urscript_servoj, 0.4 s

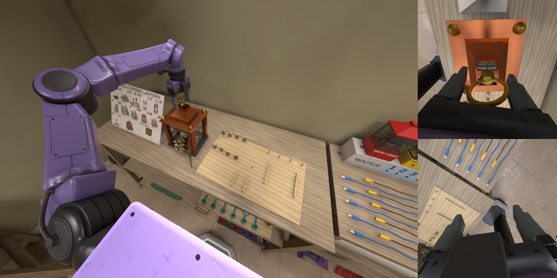R joints 167 17 -22 85 17 -91 48, 462 -479 400, 0 0 -100, -71 -71 0, 94. L joints 129 51 47 75 83 104 60, 570 397 292, 1 0 -100, 98 -20 1, 72. Torso joints 841. Base. Head 26 50. Camera 119 34 692, 58 28 -77, 44 -90 0
servoj([2.9121, 0.2922, -0.3911, 1.4782, 0.2923, -1.5931, 0.8462]) # right
rq_move(0) # right
servoj([2.2579, 0.8838, 0.8219, 1.3118, 1.4475, 1.8208, 1.0522]) # left
rq_move(59) # left
set_torso([0.841])
set_base([0.000, 0.000, 0.0000])
set_head([0.4552, 0.8726])

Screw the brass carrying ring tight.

servoj([2.2410, 0.8910, 0.8510, 1.3131, 1.4171, 1.8367, 2.1211]) # left
set_base([0.000, 0.000, 0.0003])
